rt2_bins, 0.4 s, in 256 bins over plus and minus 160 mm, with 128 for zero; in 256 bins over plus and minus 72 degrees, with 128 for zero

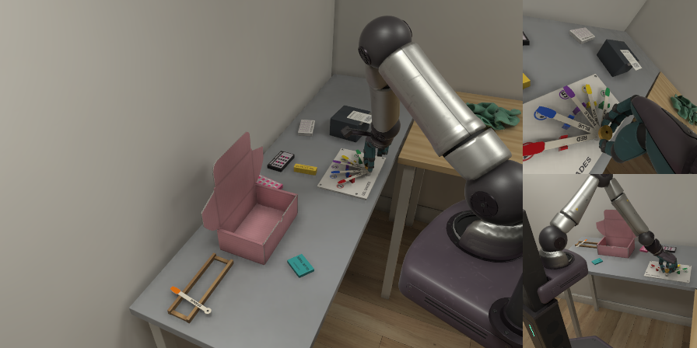R 504 -296 46, -1 1 -100, 62 -79 -1, 17, tips 15 29 125, 25 62 125, 7 60 124, -10 42 56, -21 41 51. Base. Camera -85 689 840, 60 -53 -59, -69 -72 -5

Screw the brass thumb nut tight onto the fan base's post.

0 128 129 128 128 127 47 249 128 129 127 127 128 127 128 128 128 128 128 128 128 129 128 128 128 128
